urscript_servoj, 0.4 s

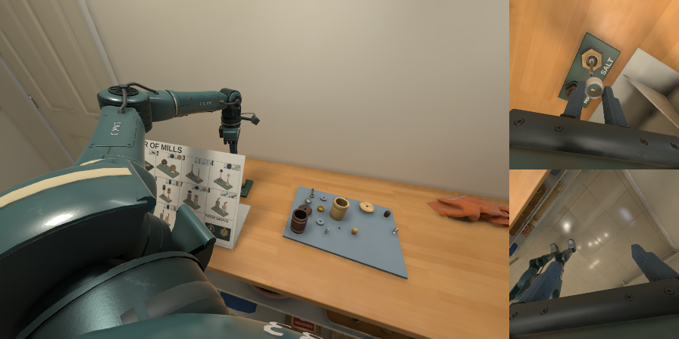R joints 134 4 110 77 41 83 110, 390 -546 1254, 0 0 -100, 0 -100 0, 110. L joints 113 72 -124 70 -79 81 -50, 448 565 1055, 0 -1 -100, -71 -71 1, 27. Torso joints 499. Base. Head 47 37. Camera 89 63 1441, 55 58 -60, 73 -68 0
servoj([2.3462, 0.0681, 1.9137, 1.3509, 0.7232, 1.4446, 1.9211]) # right
rq_move(0) # right
servoj([1.9720, 1.2650, -2.1652, 1.2248, -1.3812, 1.4185, -0.8751]) # left
rq_move(192) # left
set_torso([0.499])
set_base([0.000, 0.000, 0.0000])
set_head([0.8186, 0.6450])

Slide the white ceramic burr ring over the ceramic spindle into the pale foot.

servoj([2.3470, 0.0671, 1.9133, 1.3527, 0.7231, 1.4443, 1.9204]) # right
servoj([1.9275, 1.2268, -2.1593, 1.1756, -1.3490, 1.3842, -0.8918]) # left
rq_move(203) # left
set_head([0.8173, 0.6446])
